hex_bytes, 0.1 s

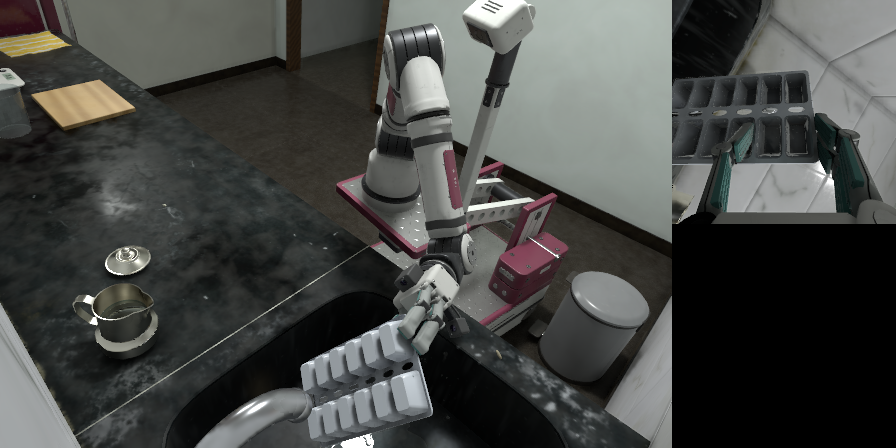R 111 501 370, -51 -11 -86, 50 -84 -19, 73. Camera 659, 4 63 77, 100 -7 0

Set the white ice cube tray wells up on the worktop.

7CC7E68118797C98E1764
